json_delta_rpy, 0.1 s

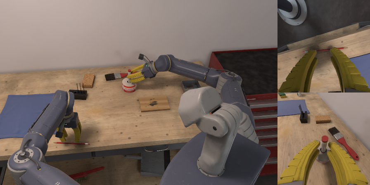R 752 -503 992, 74 37 -55, 43 -90 -4, 24. L 680 -8 942, 0 0 -100, 78 62 0, 41. Camera -106 437 1961, 49 -58 -65, -75 -66 2

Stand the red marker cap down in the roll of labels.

{"right": {"grip": 0.34}, "left": {"grip": 0.36}}
